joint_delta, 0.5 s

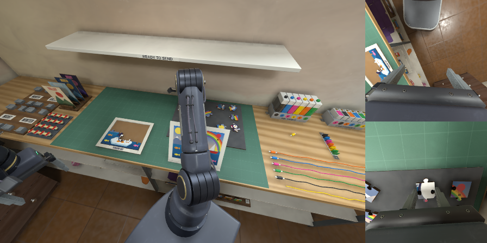R joints 34 42 -21 65 1 59 103, 425 -610 24, 0 0 -100, 47 -88 0, 45. L joints -25 23 3 89 -19 78 33, 437 88 240, 0 0 -100, 0 100 0, 110. Torso joints 484. Base. Head -53 49. Camera 20 -64 675, 39 -53 -75, -80 -60 0

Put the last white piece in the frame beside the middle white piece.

R453457503537473515475490 B500500500
